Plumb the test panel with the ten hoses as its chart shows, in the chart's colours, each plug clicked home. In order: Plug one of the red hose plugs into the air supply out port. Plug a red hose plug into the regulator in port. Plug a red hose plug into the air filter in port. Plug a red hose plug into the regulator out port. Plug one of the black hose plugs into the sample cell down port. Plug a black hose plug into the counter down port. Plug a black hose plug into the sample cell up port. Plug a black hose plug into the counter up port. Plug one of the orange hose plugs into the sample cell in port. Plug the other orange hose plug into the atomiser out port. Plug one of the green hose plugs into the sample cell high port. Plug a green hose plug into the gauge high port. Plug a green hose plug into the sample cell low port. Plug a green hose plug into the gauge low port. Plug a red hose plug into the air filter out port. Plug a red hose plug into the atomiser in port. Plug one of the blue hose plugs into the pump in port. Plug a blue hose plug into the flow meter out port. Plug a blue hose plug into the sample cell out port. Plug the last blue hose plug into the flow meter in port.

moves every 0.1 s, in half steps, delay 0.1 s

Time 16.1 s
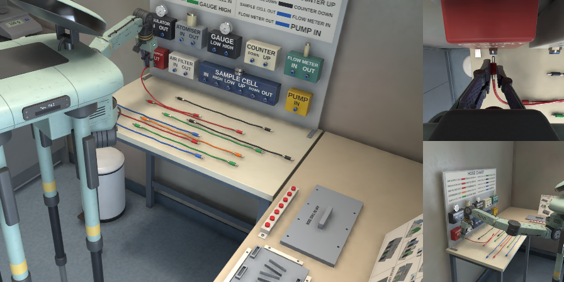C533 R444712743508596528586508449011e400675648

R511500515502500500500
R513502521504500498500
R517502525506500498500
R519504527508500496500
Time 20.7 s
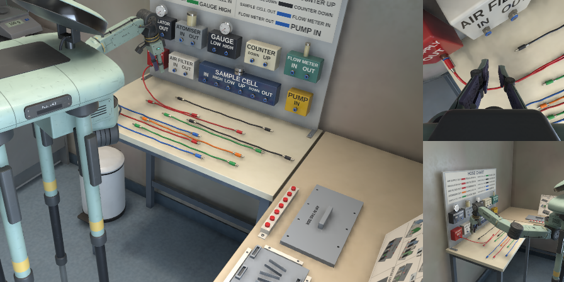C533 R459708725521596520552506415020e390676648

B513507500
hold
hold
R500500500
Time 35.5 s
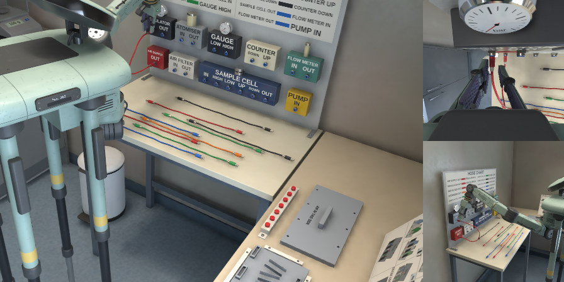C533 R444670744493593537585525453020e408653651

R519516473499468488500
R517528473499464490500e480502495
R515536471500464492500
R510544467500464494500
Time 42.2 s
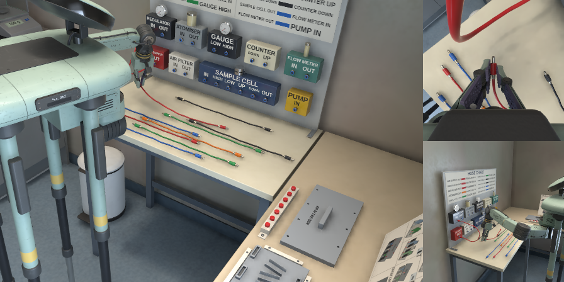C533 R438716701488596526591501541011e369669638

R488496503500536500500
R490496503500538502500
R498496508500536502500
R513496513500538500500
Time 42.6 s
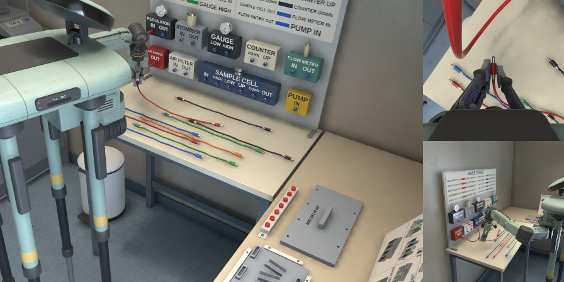C533 R436715702495596528599501514011e365672635

R531494524500536500500e515506517
R550494534500536500500e532502530
R566494541500538500500e546504542
R572496542500536498500e550508544
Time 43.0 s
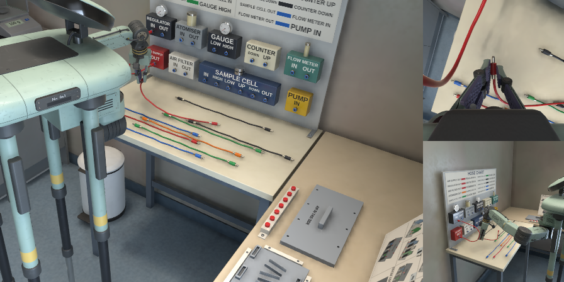C533 R442714707503596528599501486011e368674639

R574496544500536498500e556506543
R570496544502534498500
R564496545502530500500
R552496541502522500500
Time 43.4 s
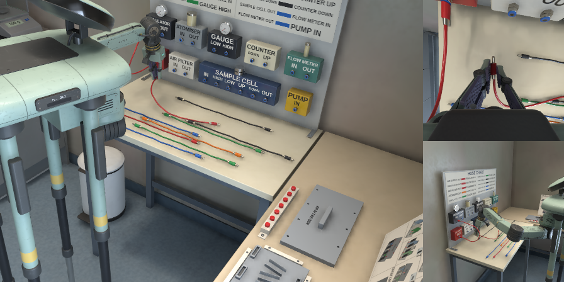C533 R458713717511596526592500460011e380676649

R538498536502512498500
R524498531
R513500521500502500500e522492509
R507500512e512492503
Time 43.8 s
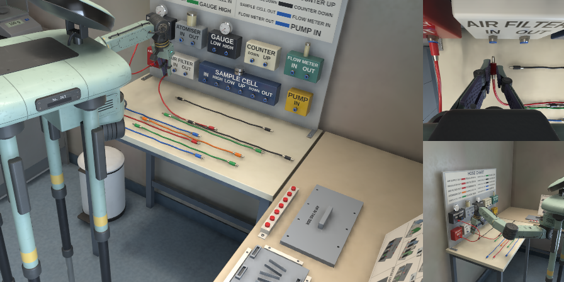C533 R467713725515596525587500450011e390677654

R504498506
hold
R500500500
hold
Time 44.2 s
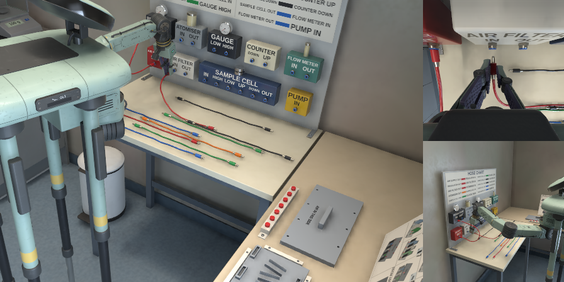C533 R468713727515596525586500449011e392676655

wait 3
R500500502
R502500506
R505500510498502500500
R505498512
R505498514
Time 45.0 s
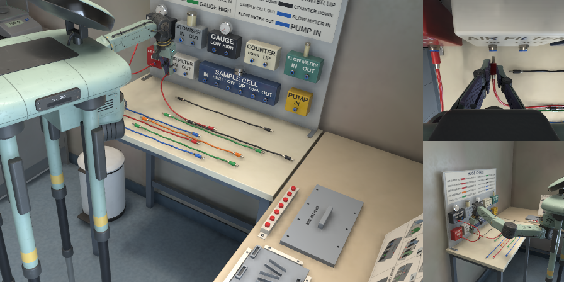C533 R468713728515596524586500449011e393676656

R507500514
R509500514
R509500516502500500500
R513502521506500500500
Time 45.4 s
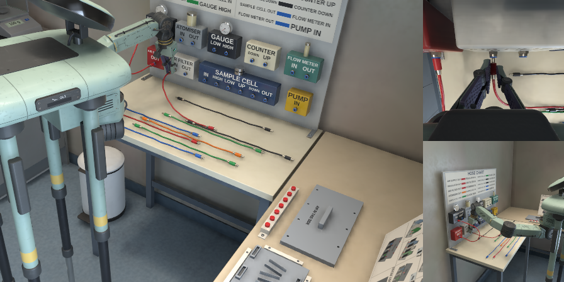C533 R469713730515596523586499449011e396676657

R517502525508500498500
R517502527
R519504529508500494500
hold
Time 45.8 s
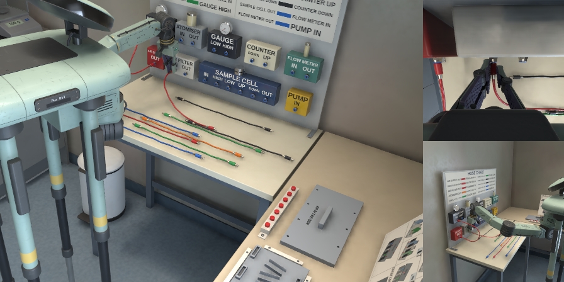C533 R471713733514596524586500449011e399677658

R515502523
hold
hold
hold
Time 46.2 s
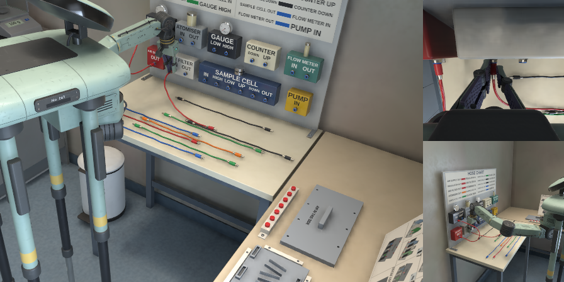C533 R471713733514596523586500449011e400677658

hold
R511502517508500496500
R506502510506500498500
R502500502504500498500
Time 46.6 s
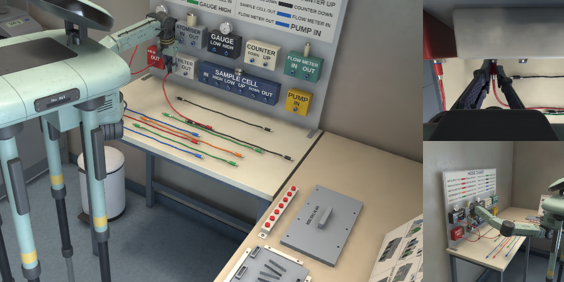C533 R471713733514596523586500449011e400677658

R498500496502500500500e488496495
R496498494500500500500e492494496
Re496498498
hold
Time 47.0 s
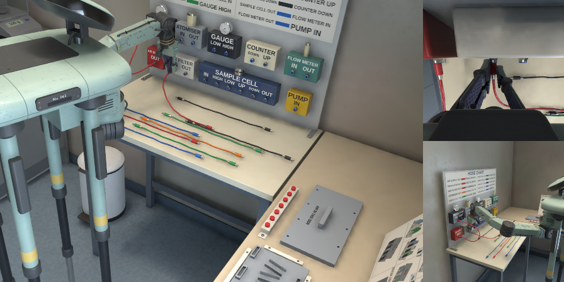C533 R471713733514596524586500449011e398676658

hold
R498498496498500500510
R498498498498500500508
R500500500
hold
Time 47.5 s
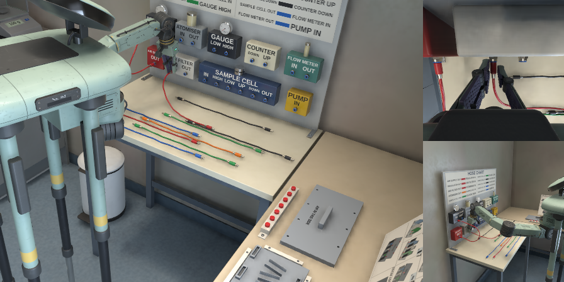C533 R470712732514596524586500449019e398676657

hold
hold
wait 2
R498494498
R496490494
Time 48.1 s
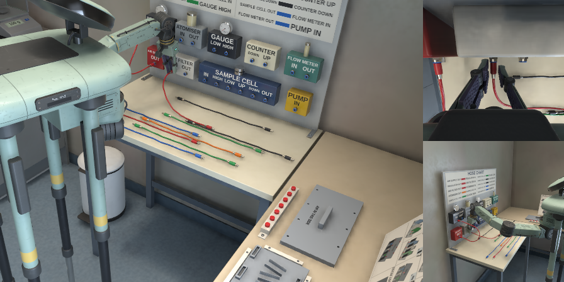C533 R470713732514596524586500449019e398676657

R495482488500502500500
R495478482500504500500
R501476474500512500500
R508480466500520500500e486488491
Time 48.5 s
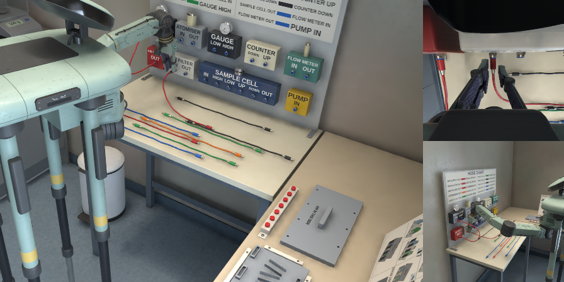C533 R470709730515596524585500448019e397675657

R514488461500526500500
R520494455500534500500
R524498453500538500500
R526498453500538500500
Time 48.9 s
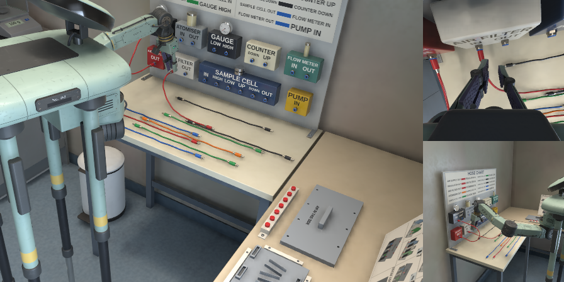C533 R472706722519596521573500432019e393674655

R526498453498536500500
R526498451498536500500e494504498
R528502451500536498500e496504500
R529502446500538498500e498512502
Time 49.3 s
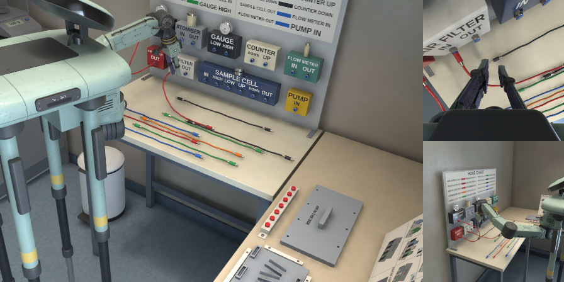C533 R478706711524596515552500414019e392676655

R535504440498538500500e506514506
R539506438500536500500e508510506
R539508436500536500500e508512506
R537508438498538500500e512514507
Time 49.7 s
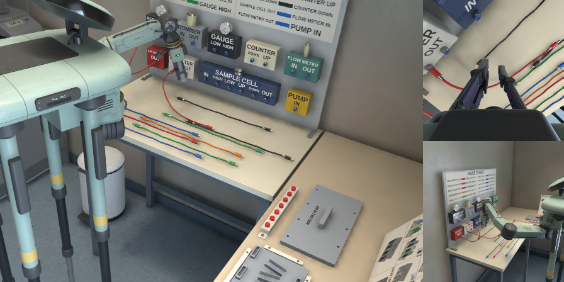C533 R486707698528596508526500403019e392679656

R539506436498538500500e518510509
R541506434500538500500e518512509
R541508432500538500500e525510511
R543508432498536500500e527510511
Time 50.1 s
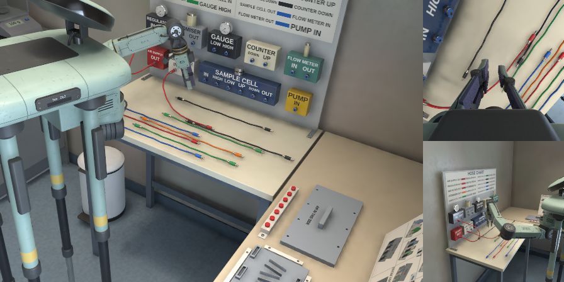C533 R494708684529596500498501400019e396681658

R544508430498536498500e535510512
R544508430498536498500e537510512
R539506436500532500500e535506510
R533506446500528500500e532504508
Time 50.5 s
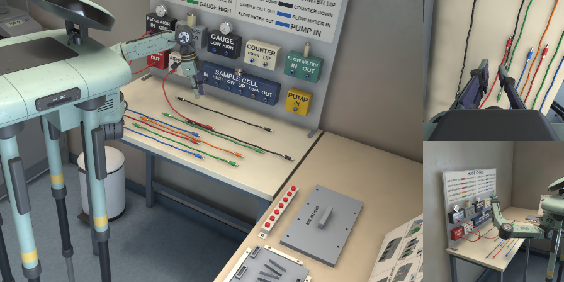C533 R503710669528596491470500404019e403683660

R524504461500520500500
R513502477498512500500
R505500490
R502500498500502498500
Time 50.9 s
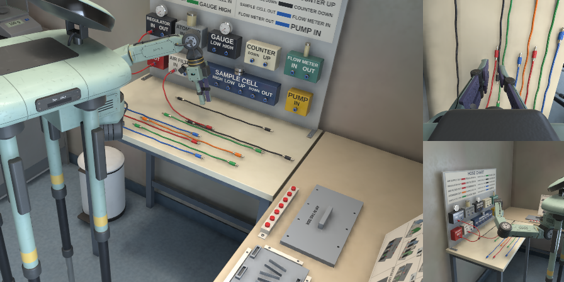C533 R509711660526596487456500410019e408684662

hold
hold
hold
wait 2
R504512498
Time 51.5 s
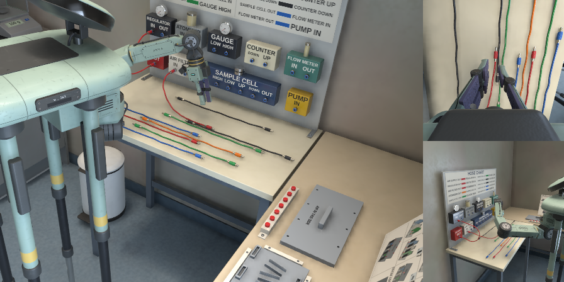C533 R509711660526596487455500411019e408684662

R508526494500502500500
R514542491500504502500
R515552489500504502500e508520504
R517556487500504500500e508524504
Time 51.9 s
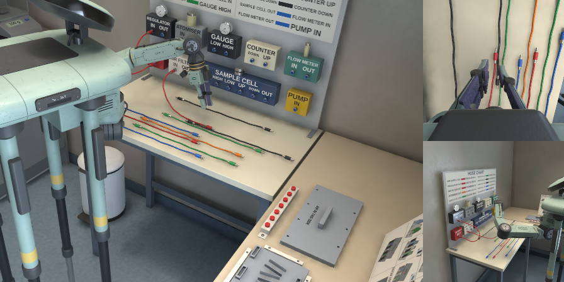C533 R511716659526596487454500411019e410687662

R515554487500504500500e506530504
R515552487500506500500e510528503
R513550489e504522502
R508538496
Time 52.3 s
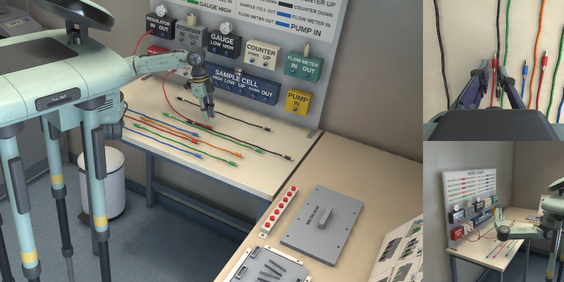C533 R514728656525596485450500413019e412693663

R504526500
R502518502
R502510506
R505504510500496500500
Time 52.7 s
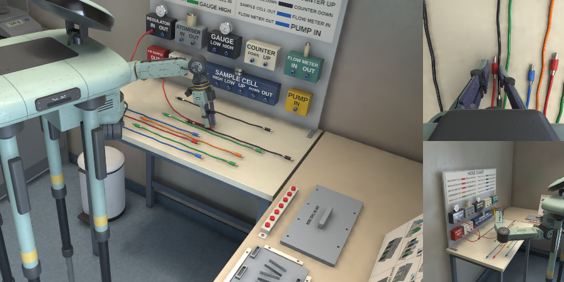C533 R516735655525596485450500413019e412696663

R507502514500494500500
R507500514500494500500
R505500510500496500500
R500500502
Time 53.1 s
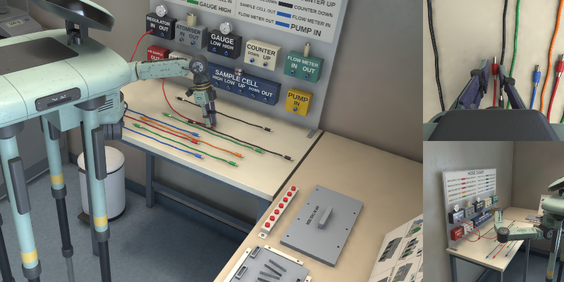C533 R517735658525596486453500412019e413696663

R498500498
R498500498
hold
hold
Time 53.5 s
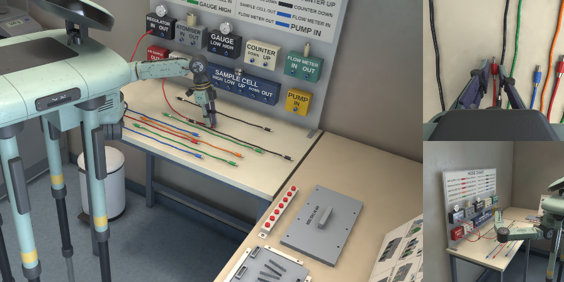C533 R517735658525596486453500411019e413696663

hold
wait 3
R498502500500498500500
hold
R496504500500498498500
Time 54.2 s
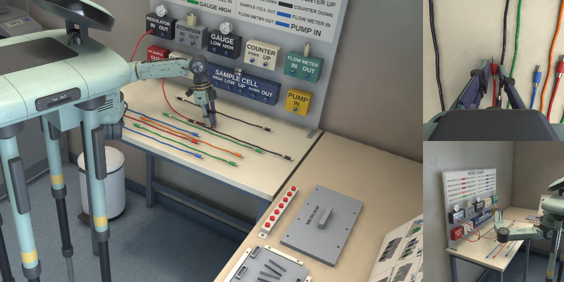C533 R517735658526596486454500411019e413696663

R496506500502498498480
hold
R498506500500500502500
hold
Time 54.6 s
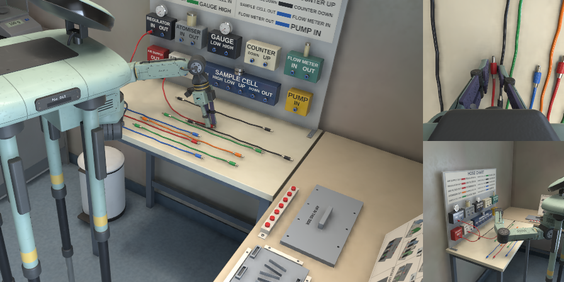C533 R516735658527595487455501411019e411697663

hold
R498506502
hold
hold
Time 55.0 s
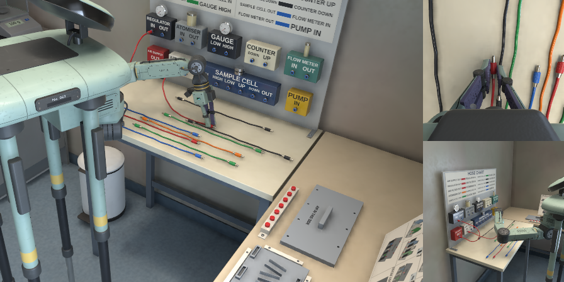C533 R516736658526596487455500411012e412697663

hold
hold
hold
hold
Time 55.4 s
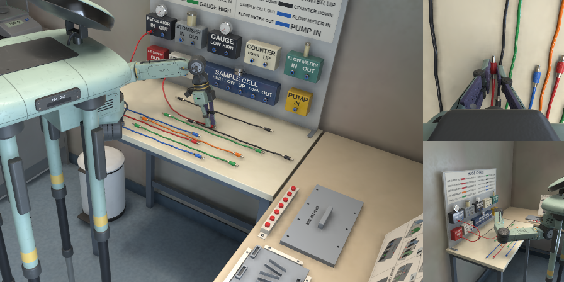C533 R516736658526596487455500411012e412697663

hold
hold
R500498502
R500488504
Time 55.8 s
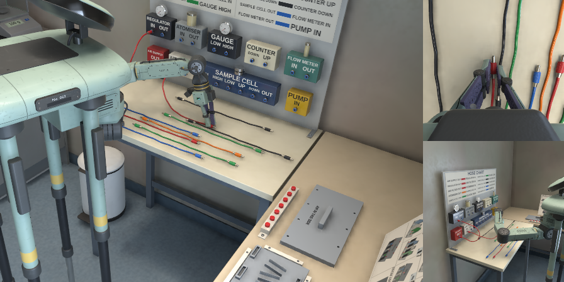C533 R516736658526596487455500411011e412697663

R496472506500498500500
R488458509500494500500
R477450521500486500500e478468495
R466448536500476500500e466464492
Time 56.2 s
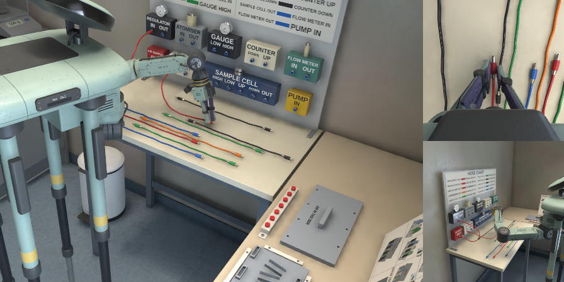C533 R515730659526596488457500410011e411694663

R454450548500468500500e455470488
R447454555500466500500e453476486
R443456559500464500500e453476484
R441456559500462500500e455472482
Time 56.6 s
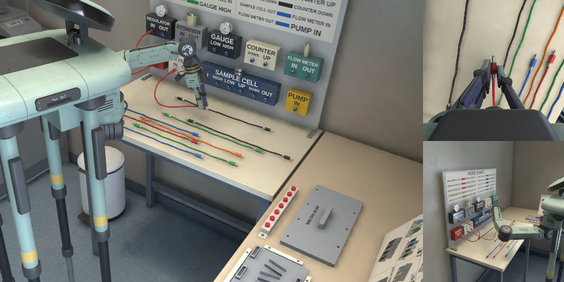C533 R505719669529596494478500403011e402687660

R441454559500462500500e459474482
R441452563500462500500e465470482
R441452565500462502500e469468482
R441452563500462502500e475468483
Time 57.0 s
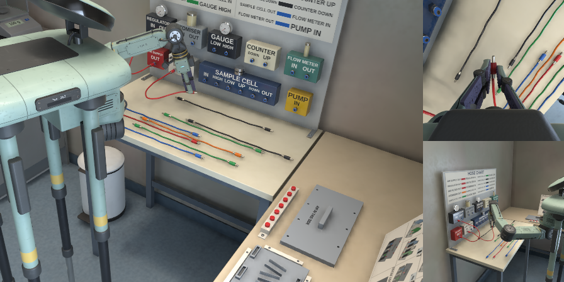C533 R492709682530595502507500400011e393682656

R439452565500462500500e477468483
R439452565500462500500e481468483
R439452565502462500500e485470485
R441452563502462502500e491468486
